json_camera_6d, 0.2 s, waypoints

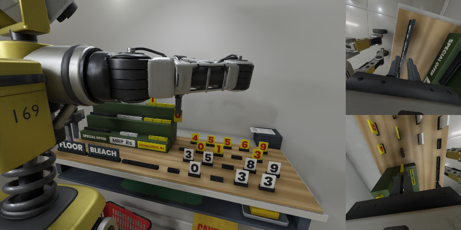R 25 -19 762, -2 96 28, -27 26 -93, 5. L -438 97 732, -2 96 28, 28 -26 92, 22. Base. Camera 399, 2 -96 -28
{"right": {"position": [0.025, -0.019, 0.762], "rotation": [0.962, 0.094, -0.257, -0.273, 0.262, -0.926], "gripper": 0.005}, "left": {"position": [-0.438, 0.097, 0.732], "rotation": [-0.960, -0.100, 0.261, 0.279, -0.261, 0.924], "gripper": 0.022}, "base": [0.000, 0.000, 0.000]}

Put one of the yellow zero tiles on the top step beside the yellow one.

{"right": {"position": [-0.001, -0.063, 0.771], "rotation": [0.961, 0.095, -0.258, -0.274, 0.260, -0.926], "gripper": 0.000}, "left": {"position": [-0.438, 0.097, 0.732], "rotation": [-0.960, -0.100, 0.262, 0.279, -0.261, 0.924], "gripper": 0.022}, "base": [0.000, 0.000, 0.000]}
